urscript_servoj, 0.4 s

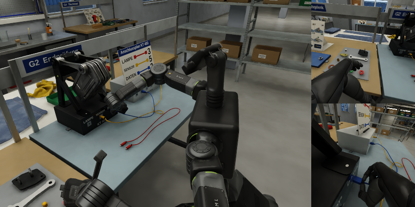R joints 105 22 -114 79 -111 102 -9, 600 -239 44, 43 -15 -89, -29 -96 2, 2, tips 16 34 107, 18 57 109, 6 45 63, -10 42 56, -22 42 51. L joints 90 107 -75 121 -66 48 -147, 380 371 171, 11 -63 -76, -98 -17 0, 96, tips 15 12 123, 21 -106 124, 4 -106 125, -13 -107 122, -28 -104 102. Torso joints 240. Base. Camera 20 753 757, 27 -82 -50, -95 -31 0
servoj([1.8277, 0.3762, -1.9974, 1.3731, -1.9370, 1.7829, -0.1609]) # right
rq_move(250) # right
set_thumb([0.016, 0.034, 0.107]) # right
set_index([0.018, 0.057, 0.109]) # right
set_middle([0.006, 0.045, 0.063]) # right
set_ring([-0.010, 0.042, 0.056]) # right
set_little([-0.022, 0.042, 0.051]) # right
servoj([1.5622, 1.8717, -1.3044, 2.1135, -1.1561, 0.8316, -2.5714]) # left
rq_move(0) # left
set_thumb([0.015, 0.012, 0.123]) # left
set_index([0.021, -0.106, 0.124]) # left
set_middle([0.004, -0.106, 0.125]) # left
set_ring([-0.013, -0.107, 0.122]) # left
set_little([-0.028, -0.104, 0.102]) # left
set_torso([0.240])
set_base([0.000, 0.000, 0.0000])

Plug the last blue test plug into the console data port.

servoj([1.8261, 0.3728, -1.9972, 1.3641, -1.9375, 1.7810, -0.1654]) # right
rq_move(254) # right
set_thumb([0.019, 0.051, 0.098]) # right
set_index([0.021, 0.042, 0.098]) # right
set_middle([0.007, 0.045, 0.065]) # right
set_ring([-0.010, 0.042, 0.059]) # right
set_little([-0.021, 0.040, 0.053]) # right
set_base([0.000, 0.000, 0.0005])
